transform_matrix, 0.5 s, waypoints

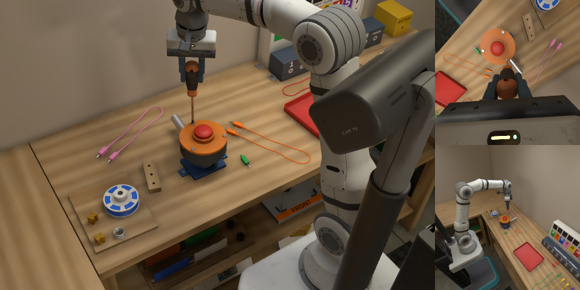R 559 77 1120, 1 0 -100, 56 83 0, 31. Base. Camera -335 593 1920, 59 -39 -71, -53 -84 2
matrix: -0.826 0.564 0.007 0.559 0.564 0.826 -0.002 0.077 -0.007 0.003 -1.000 1.120; gripper: 0.031
base: 0.000 0.000 0.000

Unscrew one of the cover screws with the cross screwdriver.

matrix: -0.840 -0.543 0.005 0.560 -0.543 0.840 0.001 0.074 -0.005 -0.002 -1.000 1.117; gripper: 0.022
